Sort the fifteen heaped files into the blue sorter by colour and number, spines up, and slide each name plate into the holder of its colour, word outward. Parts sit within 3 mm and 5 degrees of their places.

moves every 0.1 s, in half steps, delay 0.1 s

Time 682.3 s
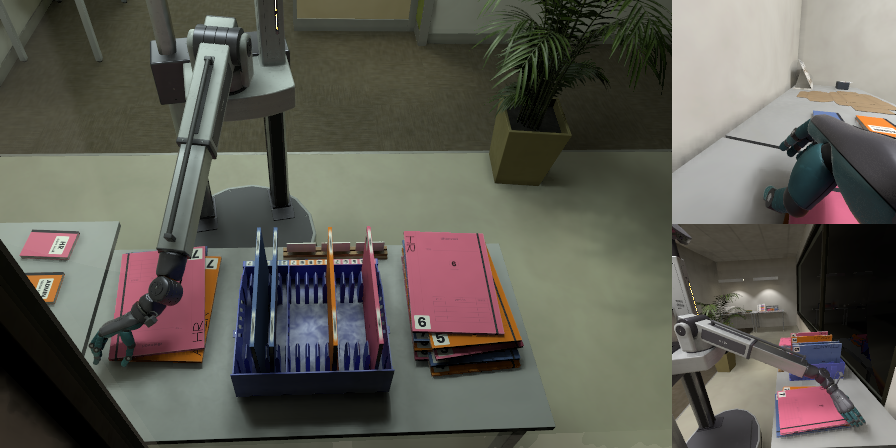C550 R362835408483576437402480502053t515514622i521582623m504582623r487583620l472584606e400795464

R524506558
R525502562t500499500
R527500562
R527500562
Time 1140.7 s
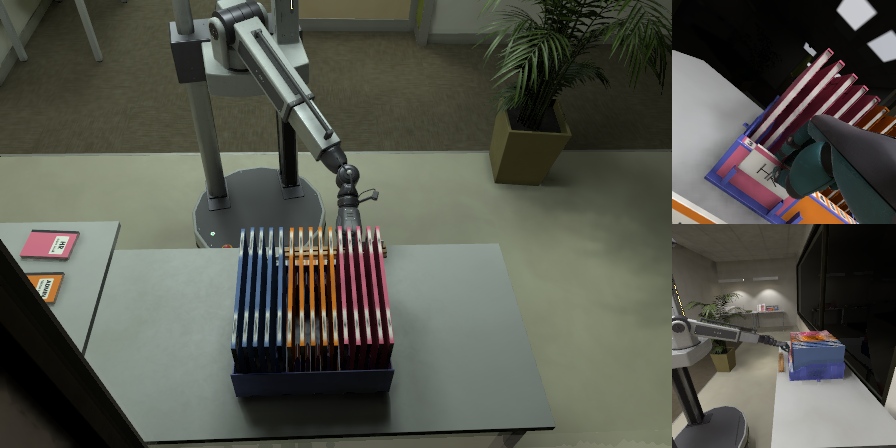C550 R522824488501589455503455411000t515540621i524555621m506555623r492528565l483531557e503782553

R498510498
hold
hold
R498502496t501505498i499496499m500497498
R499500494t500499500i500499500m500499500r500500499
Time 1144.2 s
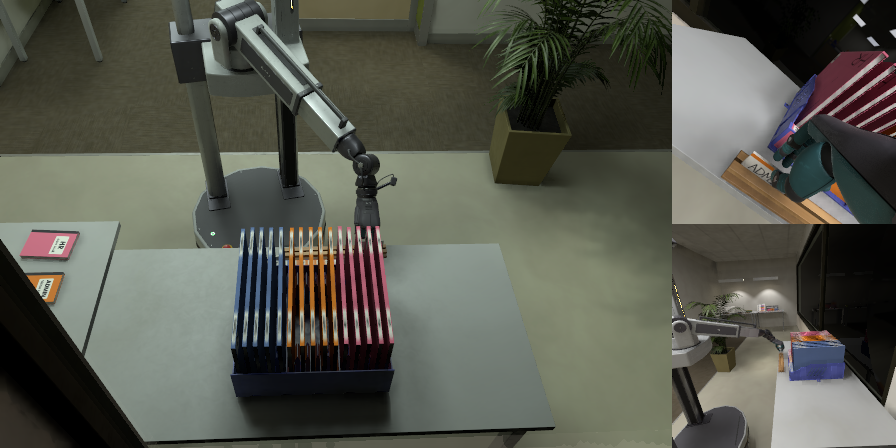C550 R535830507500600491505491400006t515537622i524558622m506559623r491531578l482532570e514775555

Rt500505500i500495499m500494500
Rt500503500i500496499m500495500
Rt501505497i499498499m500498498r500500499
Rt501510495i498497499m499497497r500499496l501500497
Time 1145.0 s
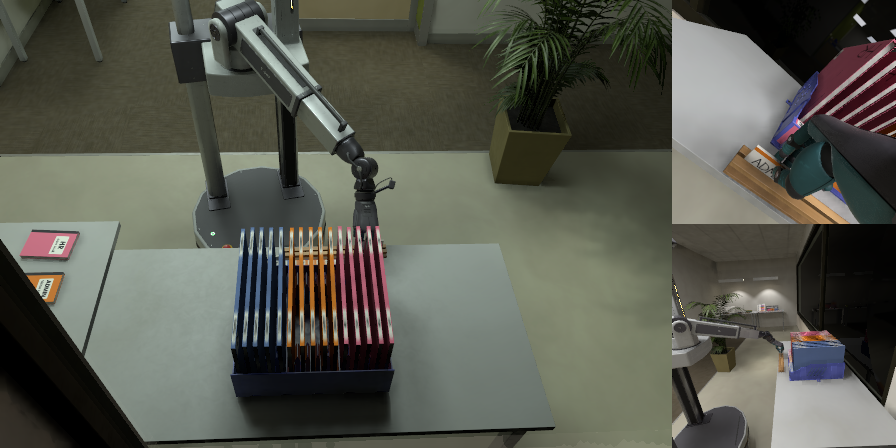C550 R535832507500600491505491400000t515540621i523555621m506555623r492530575l483531566e514775555

R496476498r500499496
R488452495498500500500r500499496l501499496
R461436488490500499500r500499496l501500496
R425436481482500498500
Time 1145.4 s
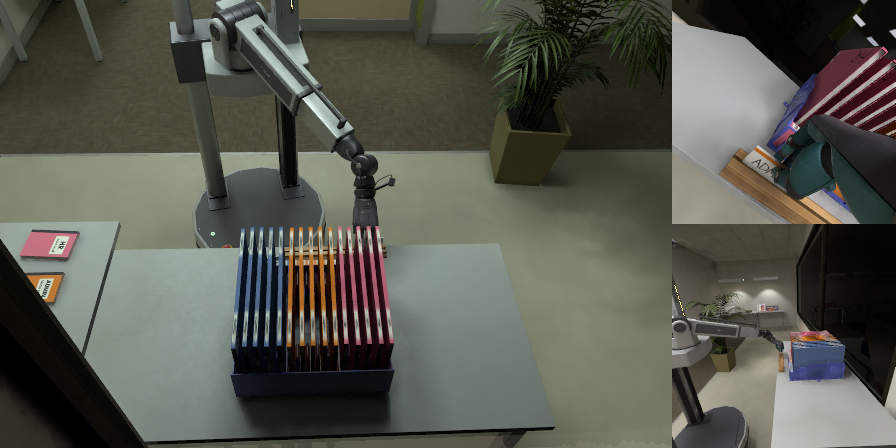C550 R533825506500600490505490401000t515540621i524555621m506555623r492529571l483530561e511769556

R392458474474502500500r500499496l500500498
R371486466468502499500
R361502463466502499500r500500496l500501498
R367506466466502499500
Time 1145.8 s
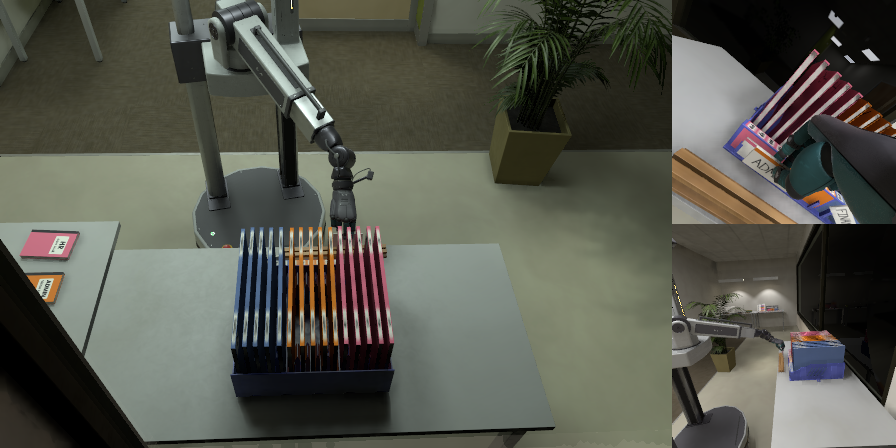C550 R510818500501596471504471404000t515540621i524555621m506555623r492528567l483530558e488770559

R394520470472502499500
R430532473482502498500r500501497
R464526481
hold
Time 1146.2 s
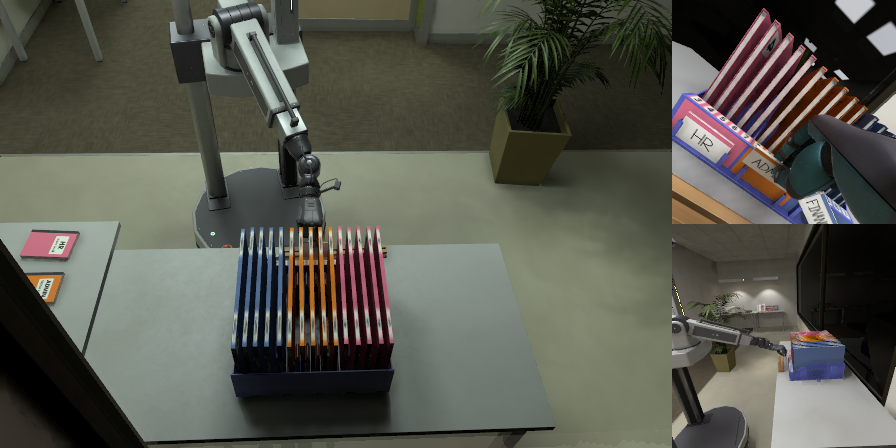C550 R491822494502590456502455410000t515540621i524555621m506555623r492529565l483531556e475779560

R498500498498500502500
R500500500
hold
hold
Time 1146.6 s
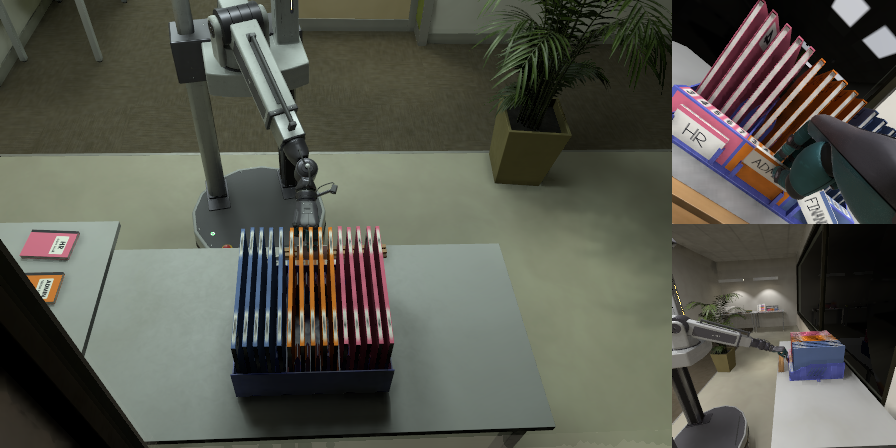C550 R491822493501589454503454411000t515540621i524555621m506555623r492529564l483531556e475779560

R498500498
hold
R498500496
R493498485500500496500
R490496475501498494500
R493498471
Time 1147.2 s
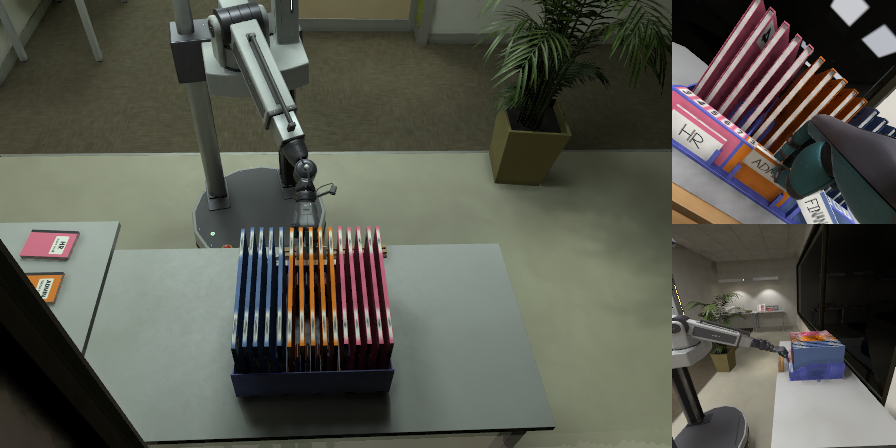C550 R490822491503589455502455411000t515540621i524555621m506555623r492529564l483531556e474779557

R497500472500500498500
R500502482
hold
hold
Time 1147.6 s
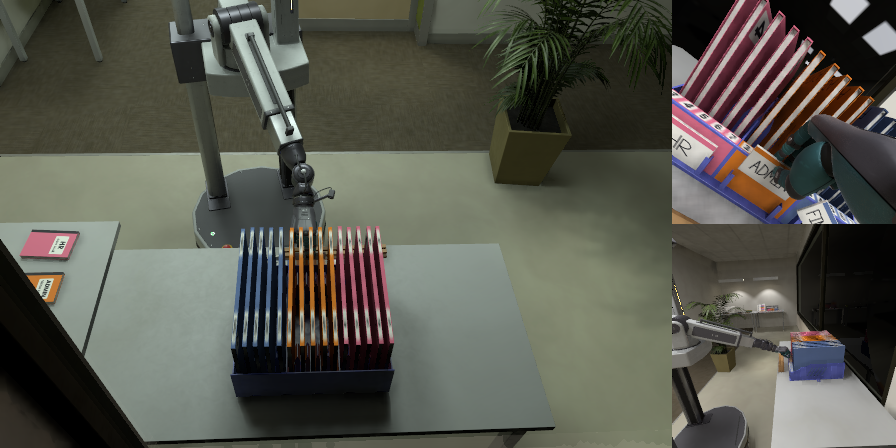C550 R490822487504589455502455411000t515540621i524555621m506555623r492529564l483531556e474779554

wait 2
R498502498500500498500
R498506498
R498510498
R500514496
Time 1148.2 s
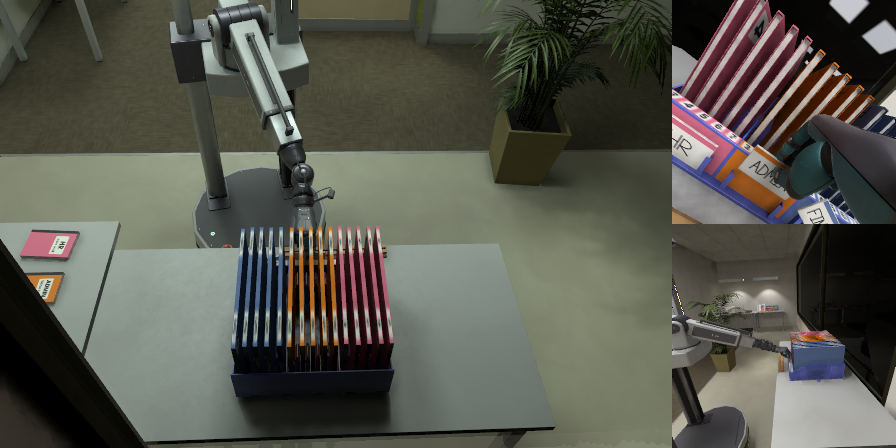C550 R489823487505589455501455411000t515540621i524555621m506555623r492529564l483531556e473780554

R500516496
R498514496
R498508496
hold
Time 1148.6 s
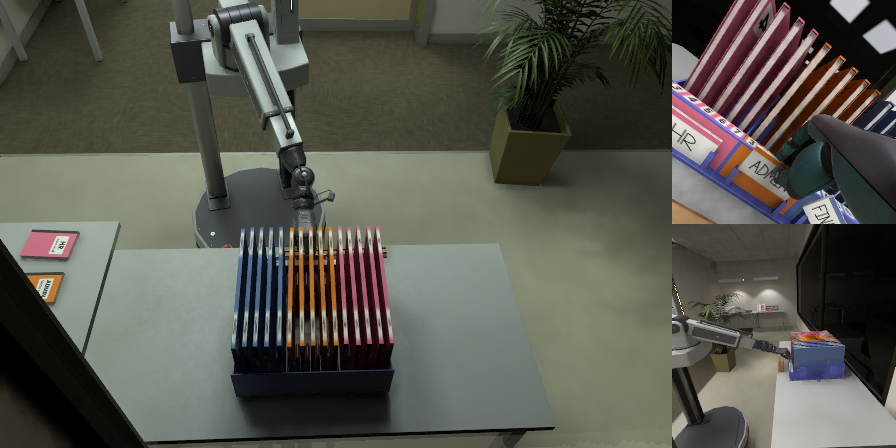C550 R490825487505589455502455411000t515540621i524555621m506555623r492529564l483531556e474782554

R498506496
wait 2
R498502496t500505498i499497499m500497499r500500499
R499500494t500499500i500499500m500499500r500500501
R499498494500500498500i500501500m500501500r499500500
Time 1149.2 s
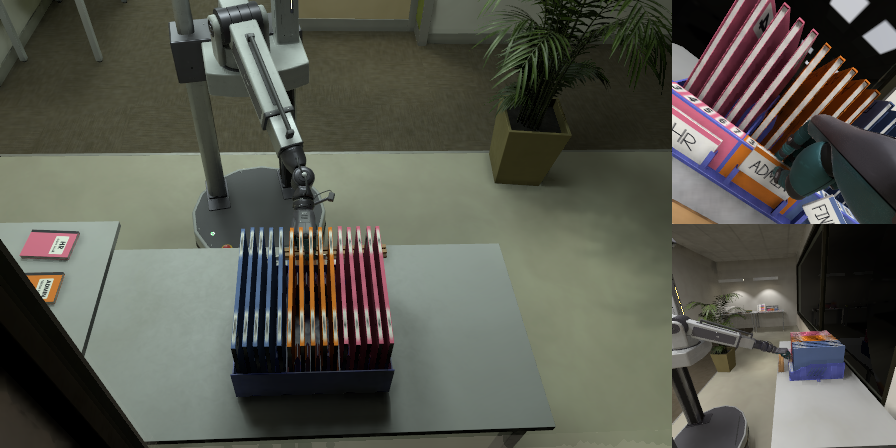C550 R490825487505589455502455411002t515539621i524556621m506555623r492529564l483531556e474782554

Rr500500499
Rt500499500i500501500m500501500r500500499
Ri500501500m500502500r501500500l500500501
Rt500497500i500503501m500503500r500500501
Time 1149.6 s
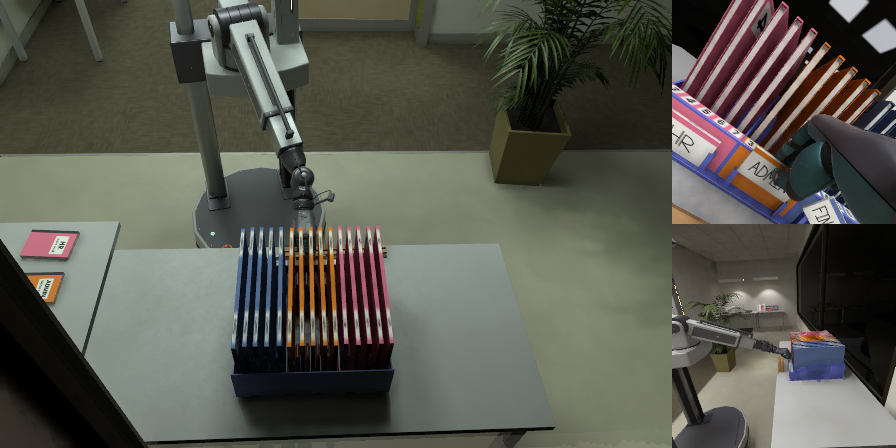C550 R490825487505589455501455411005t514537622i524558622m506557623r492529565l483531556e473782553

Rr499500500
Rm500503500r499500503l500499504
Rr500500505l500499507
Rr500502509l500500506
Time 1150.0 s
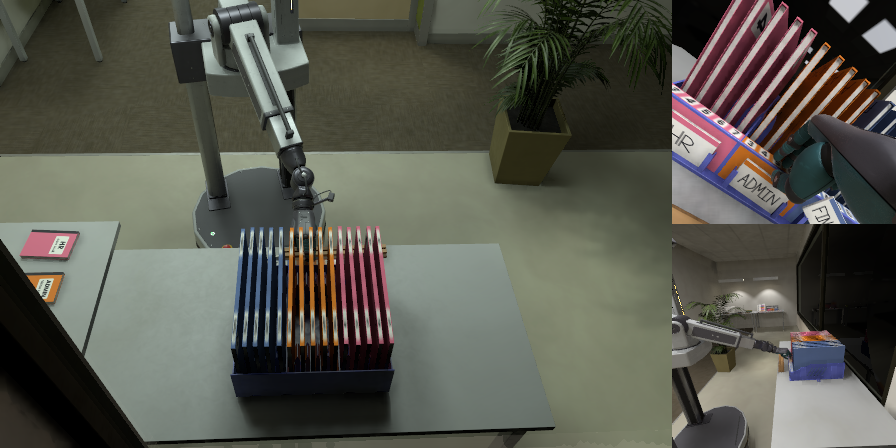C550 R490825487505589455501455411010t514535622i524560622m506560623r492529568l483531560e473782553

Ri500501500l500501509
R498496500t501498500i500502500m500501500r499502505
R499482512t501495500i500505500m500505500r499501504l499501506
R498466526t500493500i500506500m500506500l500501502
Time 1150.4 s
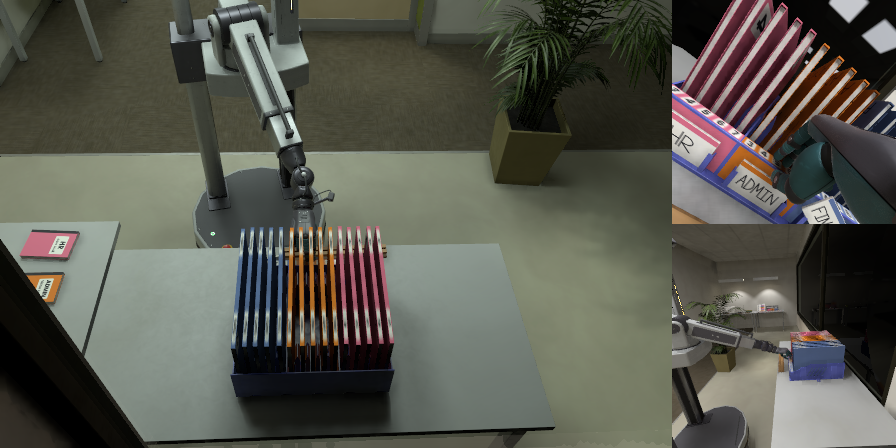C550 R490823488505589455501455411014t515533622i524562623m506562623r491531577l482531568e473780554

R497460534l500501502
R499466532l500501502
R498480520
hold
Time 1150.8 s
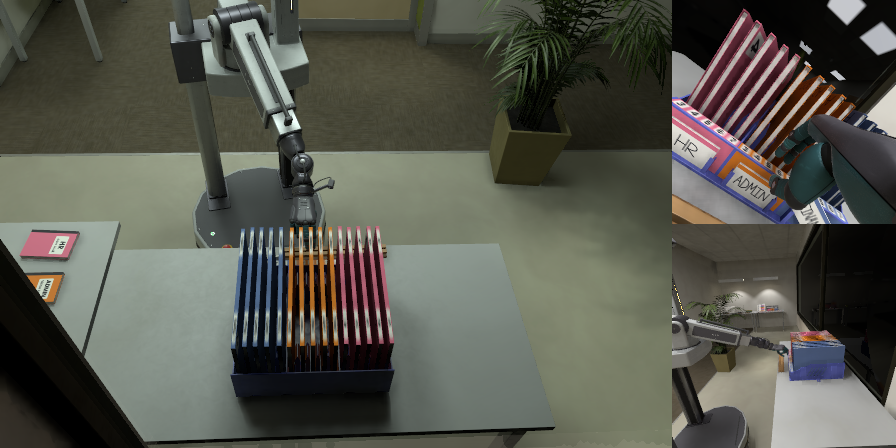C550 R489816494505589455501455411024t515528622i524567623m506567623r491531578l482532570e472774561

R498500498
hold
B500499500
B498493500
B496481500
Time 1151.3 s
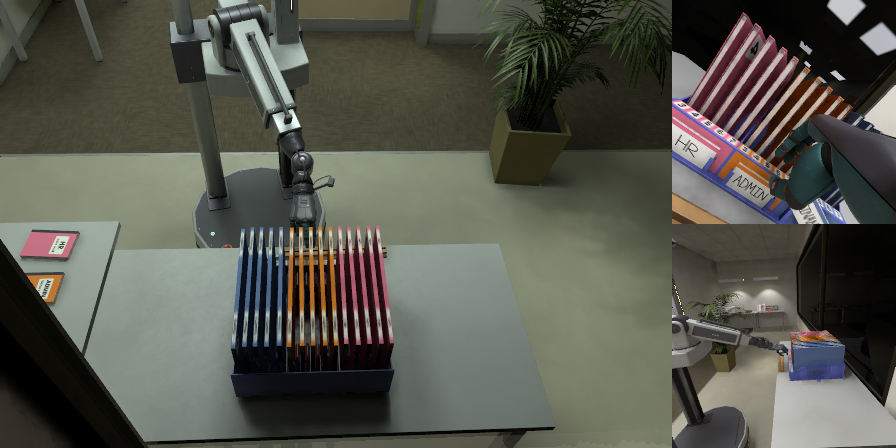C550 R489816494505589455501455411024t515528622i524567623m506567623r491531578l482532570e471774561

B494468499
B491457499
B489449499
B488443499
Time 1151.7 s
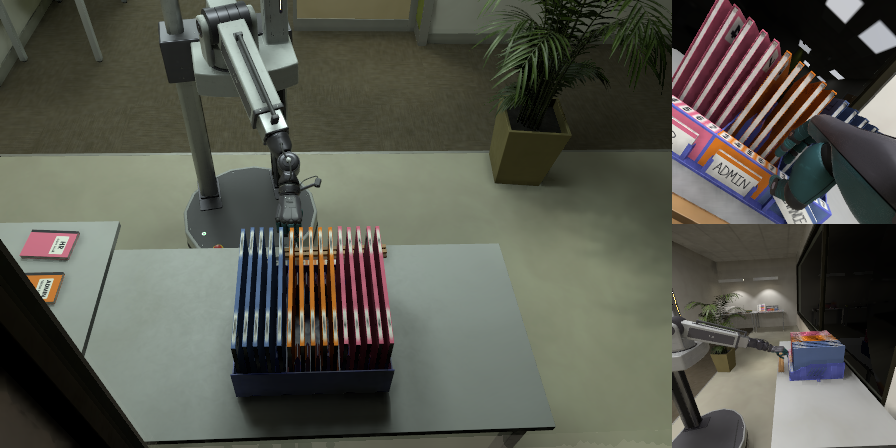C550 R474817493505589455501455411024t515528622i524567623m506567623r491531578l482532570e454774560

B488443499
B489446499
B490452499
B492462499
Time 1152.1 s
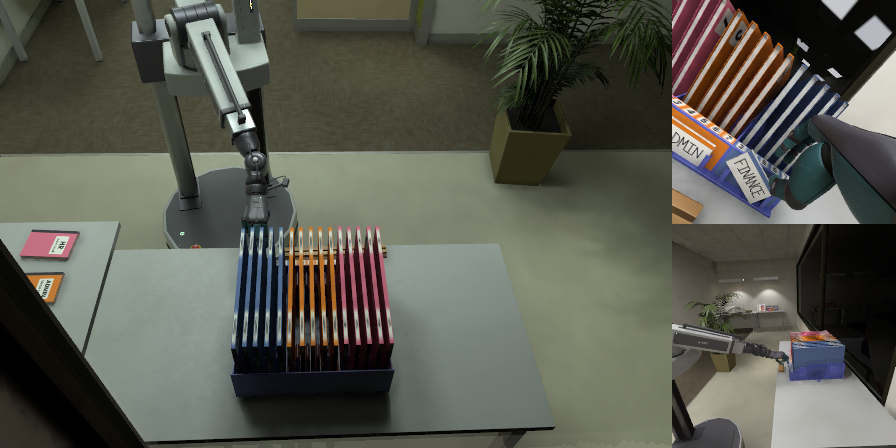C550 R449816493505589455501455411024t515528622i524567623m506567623r491531578l482532570e431774560

B495474499
B498488500
hold
hold
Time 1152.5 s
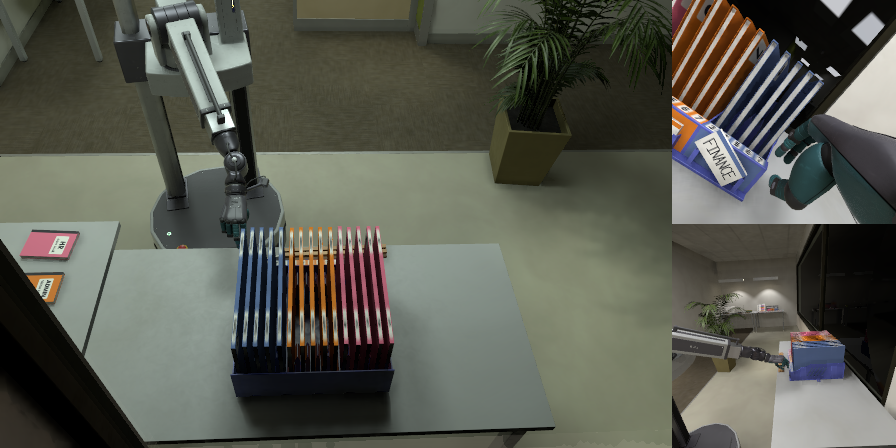C550 R440816492505589455501455411024t515528622i524567623m506567623r491531578l482532570e424774560

hold
hold
hold
hold
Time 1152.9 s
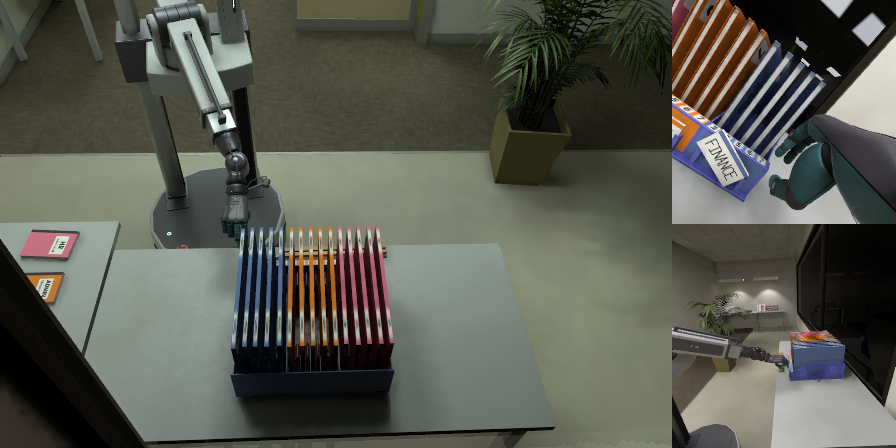C550 R440816493505589455501455411024t515528622i524567623m506567623r491531578l482532570e424774560

hold
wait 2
R510502499491504493500
R524502498481510484500
R534502499476512478500
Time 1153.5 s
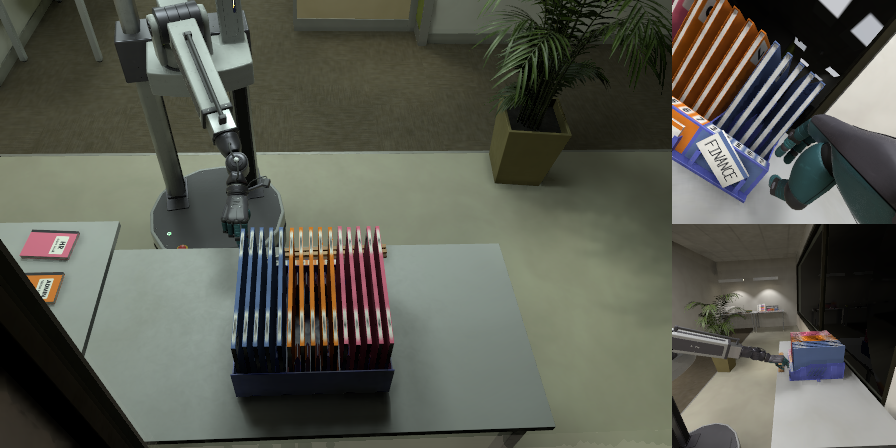C550 R442816492507587451497451413024t515528622i524567623m506567623r491531578l482532570e426777561

R538502499474514476500
R540502497472514475500
R540502497470514475500
R540504497470514475500
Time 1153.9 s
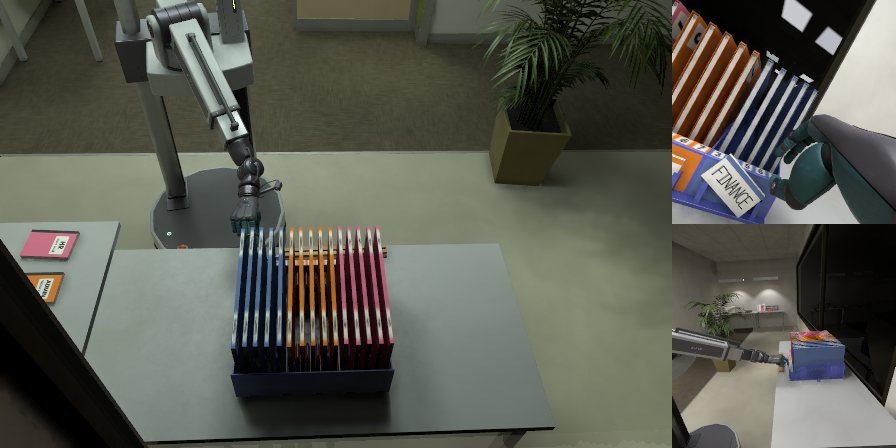C550 R450816492514574434480437425024t515528622i524567623m506567623r491531578l482532570e435787564

R538504497472514475500
R534504497476512478500
R528502498479510482500
R516502497487506489500
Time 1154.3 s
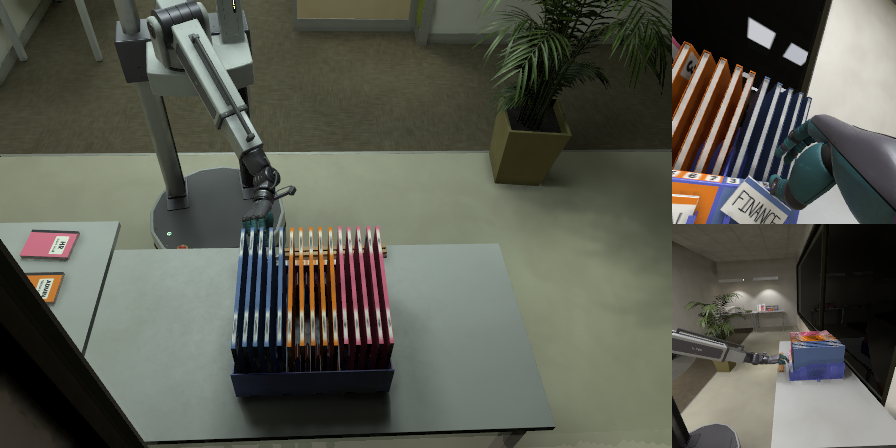C550 R459816491518556419462428441024t515528622i524567623m506567623r491531578l482532570e445796564

hold
R500502498
hold
hold
hold
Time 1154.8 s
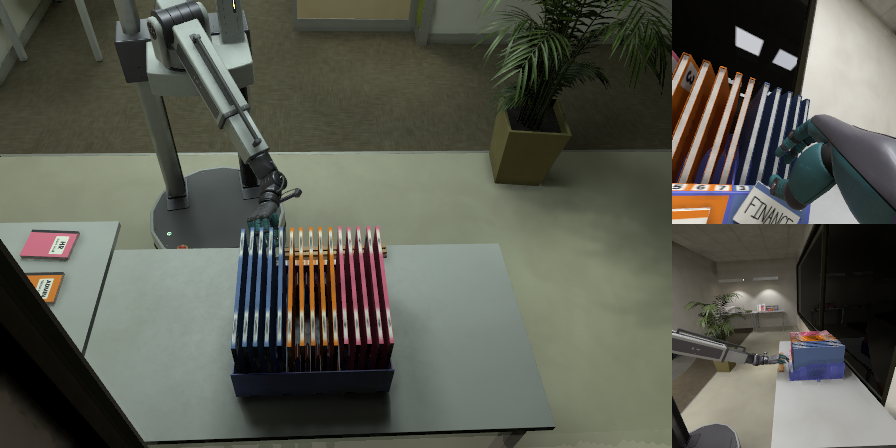C550 R460816491518553417459427445024t515528622i524567623m506567623r491531578l482532570e446798564

R499514484
R503528470
R502536474
R501534486
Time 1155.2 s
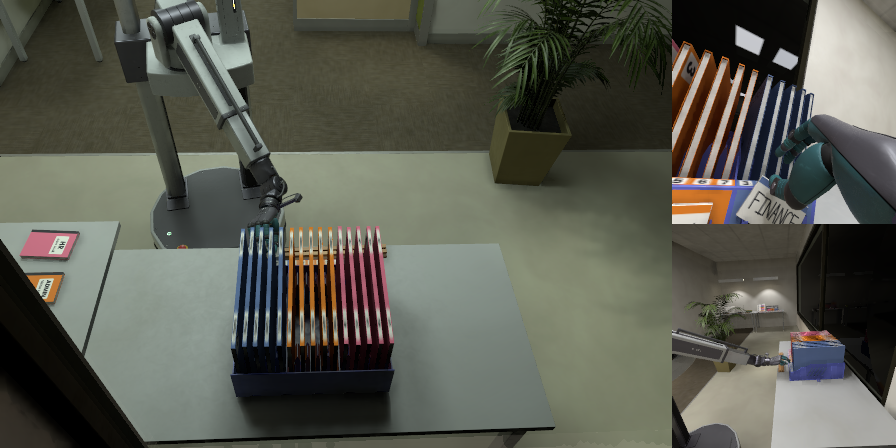C550 R461821487518553417459427445024t515528622i524567623m506567623r491531578l482532570e447802560

R498532496498502500500
R498530498
R498520498
hold
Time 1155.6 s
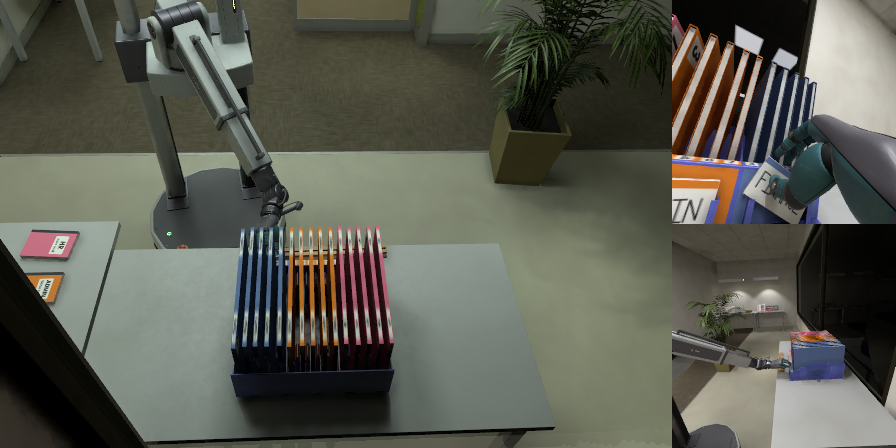C550 R461827486518552416459427446024t515528622i524567623m506567623r491531578l482532570e448808559

hold
hold
R500500496498500502500
R499500492496502502500
R499500492
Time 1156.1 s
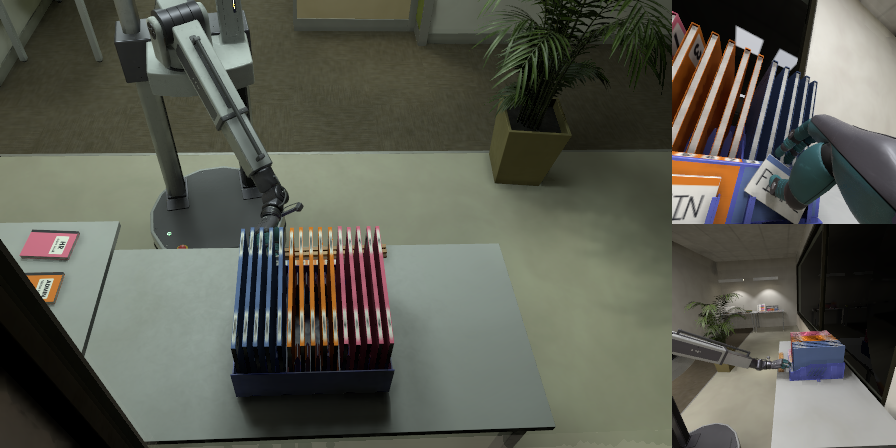C550 R461827486517551415459426447024t515528622i524567623m506567623r491531578l482532570e448809559

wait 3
R498500496
hold
R498500496
hold
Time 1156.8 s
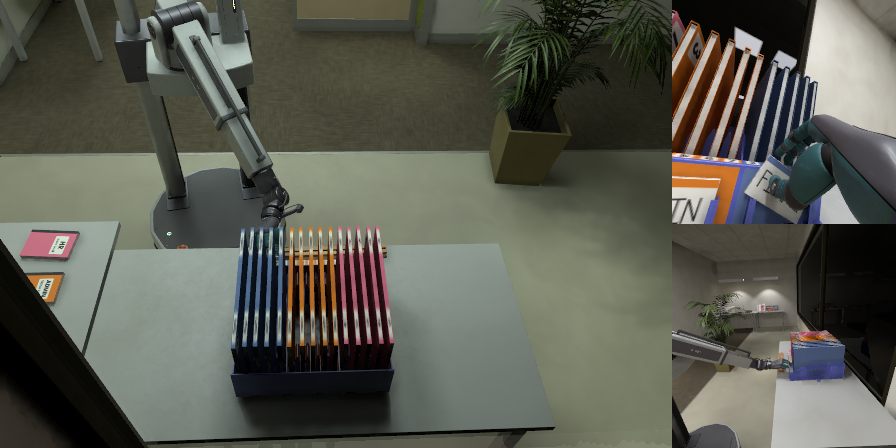C550 R461826485516550415459425448025t514527622i524567623m506567623r491531578l482532570e448809558

Rt501501501
hold
Rt501502501
Rt501502500
hold
R499498494506498499500
R499494492510494499500
R499492492514494499500t502502499
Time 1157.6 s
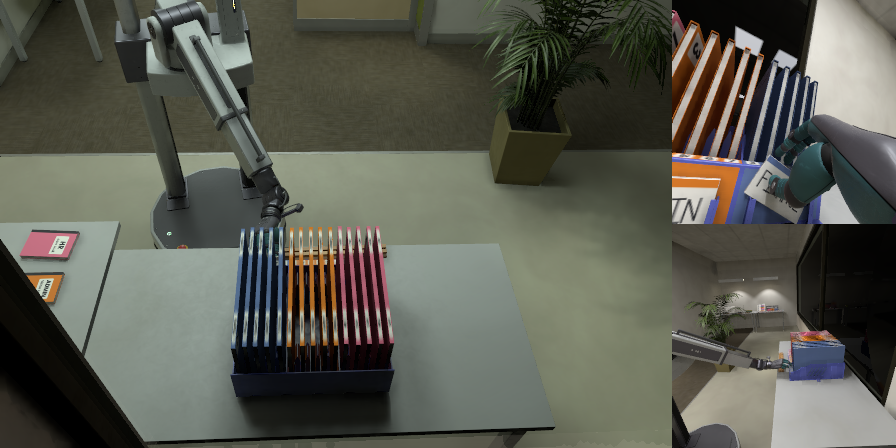C550 R461826485518553417459427445025t514527623i524567623m506567623r491531578l482532570e447806558

R497492492514494499500
R497492494514494497500t502504499
R499492494514492497500
R499492494514492499500t502504499
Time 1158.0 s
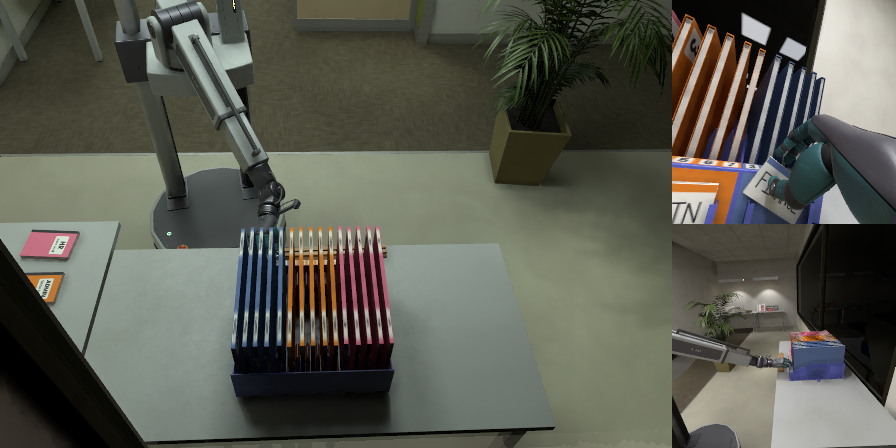C550 R461825484522561424461434436025t515527622i524567623m506567623r491531578l482532570e444800557

R499492494512494499500t502504499
hold
Rt501504499
R498500498502500500500
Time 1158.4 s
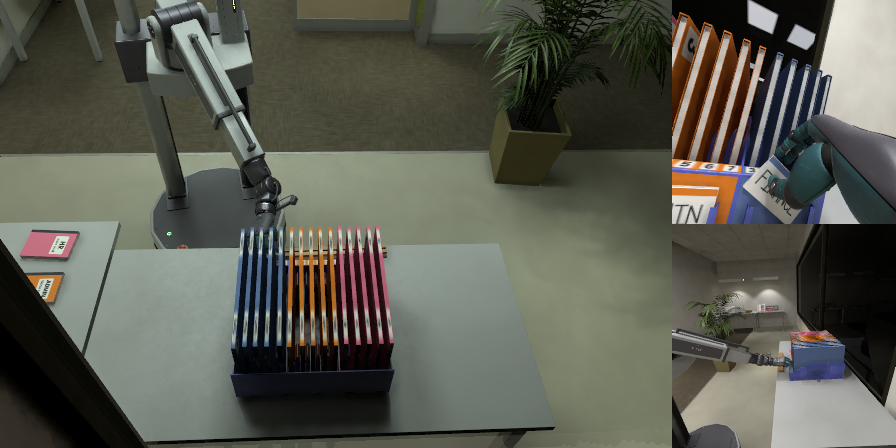C550 R461824484525565429463438430024t516527622i524566622m506567623r491531578l482532570e443796556

Rt501505499
R498500496500500500500
Rt500504500
hold
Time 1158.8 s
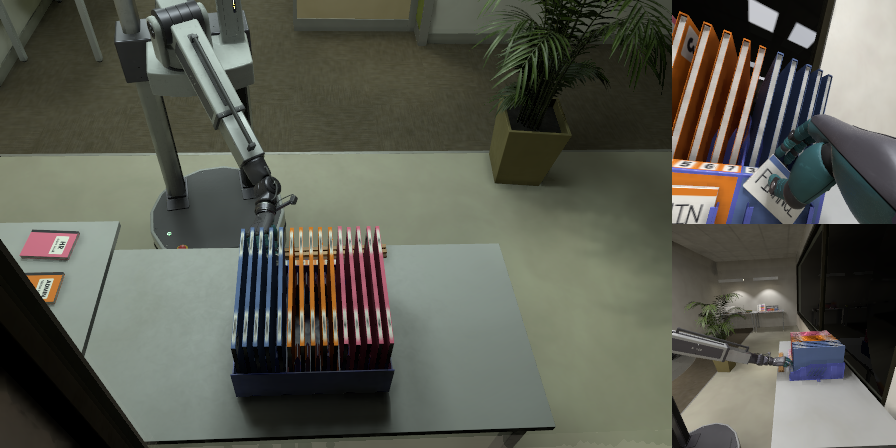C550 R461824484525566429463439430024t516528622i524566622m506567623r491531578l482532570e443796556

Ri500501501
hold
hold
Ri497495499m498494500
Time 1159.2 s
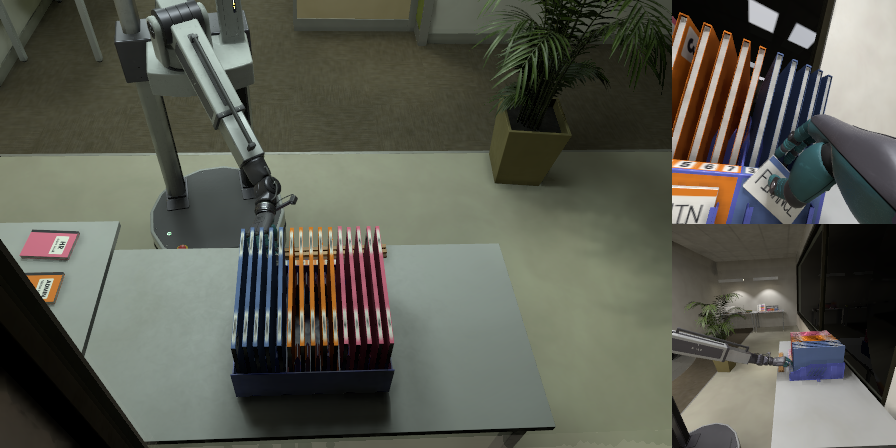C550 R461824484525566429463439430024t515528622i524566623m506567623r491531578l482532570e443796556

Ri498488497m498488495
Rm499488495
Rm500489495
Rm501489494
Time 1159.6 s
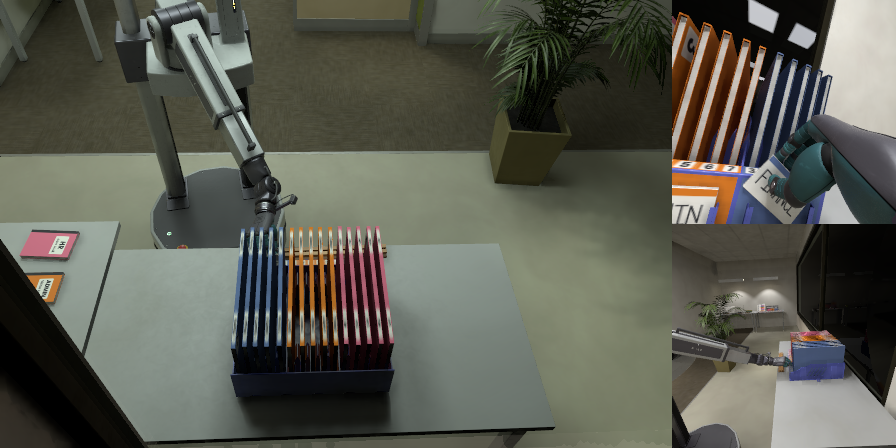C550 R461824484525566429463439430013t515528622i522555621m504556619r491531578l482532570e443796556

Rm500489494
Rm500490494
Rt500507498m500492495
Rm501497498
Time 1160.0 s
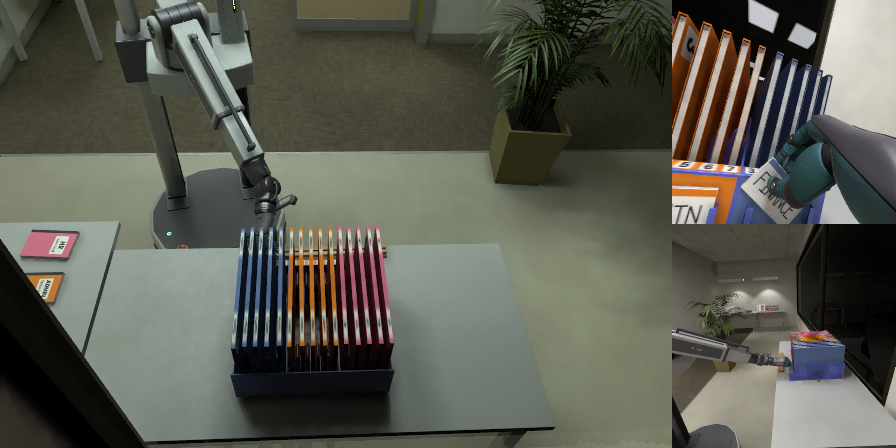C550 R461824484525566429463439430011t515526623i522554620m503549615r491531578l482532570e443796556

Rm501499499
Rm501499500
hold
Rt500499500i499502501m499509505
Rt500499500i499511503m499506501
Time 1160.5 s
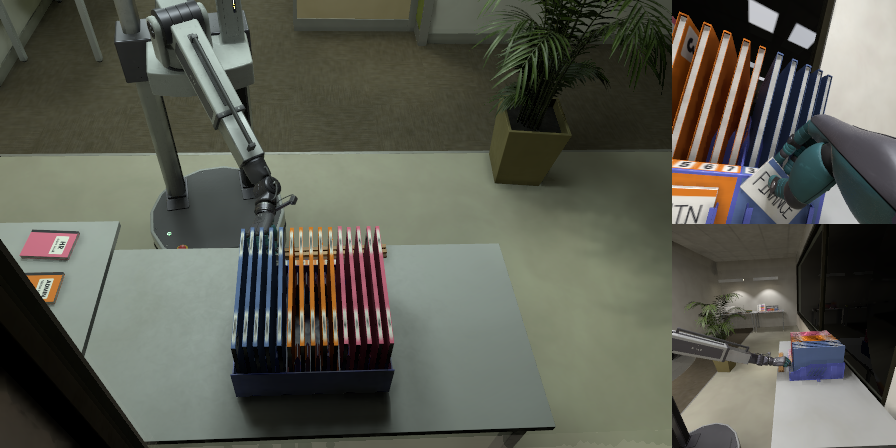C550 R461824484525566429463439430011t515527622i522554621m504550617r491531578l482532570e443796556

hold
Rt500501500i500506501m499505499l501500500
Ri500505501m499507501l501500500
Rm499508502l501500500
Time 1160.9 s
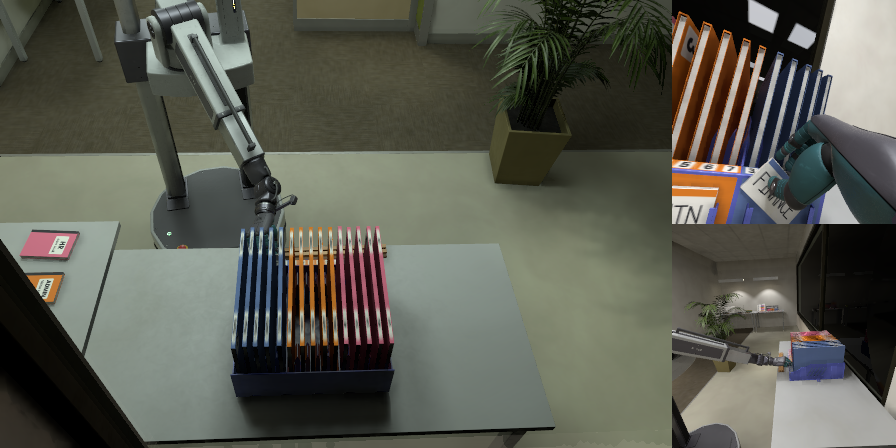C550 R461824484525566429463439430021t515526622i521564623m503559618r491531578l482532570e443796556

Ri500502500m499509502l500500501
Ri500501500
hold
Ri500499500
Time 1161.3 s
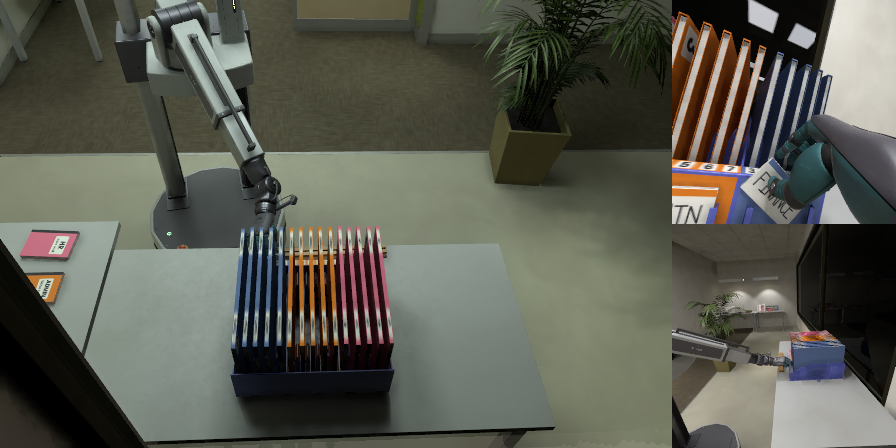C550 R461824484525566429463439430026t515526623i521567623m502568620r491531578l482532570e443796556

Ri500499500
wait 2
Rt500502499i503495499m505504503
R500502498m505500503
Rm504496502
Rt500501500m501491501
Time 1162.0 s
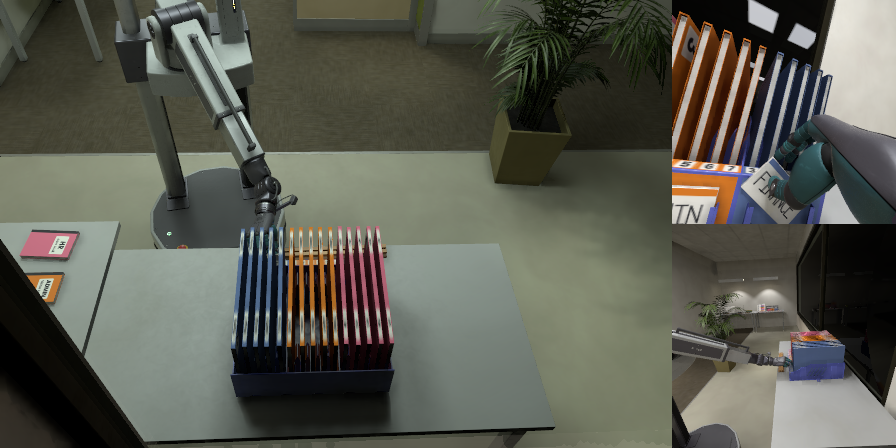C550 R461824484525566429463439430023t515527622i524561622m506568622r491531578l482532570e443796556

Rt501505499i500501500m500501500
Rt501508498i499500500m500502499r500499497l501500499
Rt501510498i499499500m500502499r500499496l501500498
R498500498i499497500l501500497
